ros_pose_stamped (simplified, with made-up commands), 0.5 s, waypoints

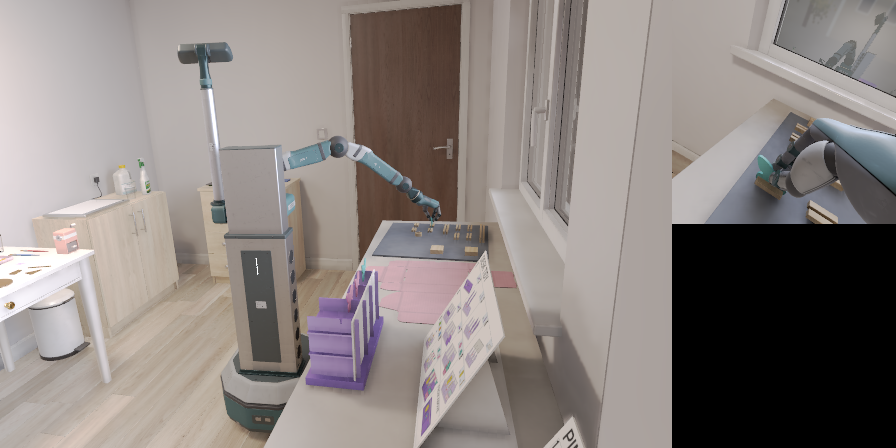R 320 -730 51, 33 -9 -94, -9 -99 6, 0, tips 15 37 124, 21 50 126, 4 52 124. Base. Camera -1891 -678 669, 94 18 -28, 17 -98 -5
pose: {position: {x: 0.3202, y: -0.7302, z: 0.0506}, orientation: {x: 0.984, y: -0.040, z: 0.171, w: 0.040}}
gripper: {position: 0.0000}
thumb: {thumb_x: 0.0152, thumb_y: 0.0374, thumb_z: 0.1242}
index: {index_x: 0.0212, index_y: 0.0504, index_z: 0.1255}
middle: {middle_x: 0.0041, middle_y: 0.0518, middle_z: 0.1240}
base: {forward: 0.0000, left: 0.0000, turn_left: 0.000}

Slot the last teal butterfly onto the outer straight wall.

pose: {position: {x: 0.3151, y: -0.7138, z: 0.0880}, orientation: {x: 0.984, y: -0.040, z: 0.171, w: 0.040}}
thumb: {thumb_x: 0.0161, thumb_y: 0.0510, thumb_z: 0.1195}
index: {index_x: 0.0202, index_y: 0.0444, index_z: 0.1225}
middle: {middle_x: 0.0041, middle_y: 0.0499, middle_z: 0.1233}
